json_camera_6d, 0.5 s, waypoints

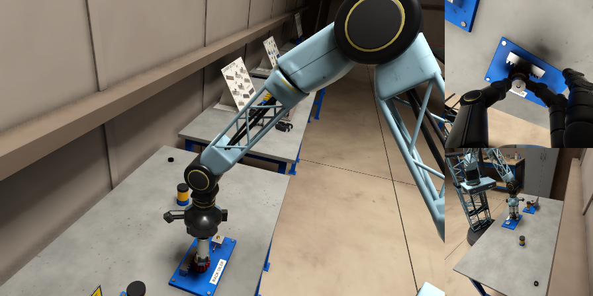R -61 298 884, -7 87 48, -11 -49 87, 24, tips 0 -25 175, 30 94 177, 0 22 177, -30 95 176. Base. Camera 773, 6 -87 -49
{"arm": {"position": [-0.061, 0.298, 0.884], "rotation": [-0.992, -0.010, -0.128, -0.106, -0.490, 0.865], "gripper": 0.024, "thumb": [0.000, -0.025, 0.175], "index": [0.030, 0.094, 0.177], "middle": [0.000, 0.022, 0.177], "ring": [-0.030, 0.095, 0.176]}, "base": [0.000, 0.000, 0.000]}

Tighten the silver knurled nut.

{"arm": {"position": [-0.059, 0.298, 0.883], "rotation": [-0.564, -0.437, 0.700, 0.823, -0.227, 0.521], "gripper": 0.009, "thumb": [0.000, -0.014, 0.172], "index": [0.030, 0.094, 0.177], "middle": [0.000, 0.008, 0.172], "ring": [-0.030, 0.095, 0.176]}, "base": [0.000, 0.000, 0.000]}
